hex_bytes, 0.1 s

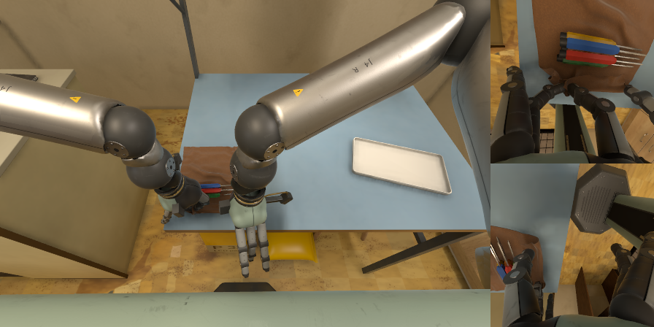R -5 532 181, -8 99 -10, 27 -8 -96, 125, tips 0 -72 145, 23 102 129, 0 70 147, -23 103 129. L -129 544 240, 13 98 12, 98 -15 12, 0, tips 0 0 143, 23 -84 143, 0 -16 145, -23 -86 142. Base. Camera 575, 0 82 57, 100 0 0

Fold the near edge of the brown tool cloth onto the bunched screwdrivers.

80080080080080080026E8008307F78008008008007D67F6800800800800800800800800800FFF800800800800800800800800800800800800800800800
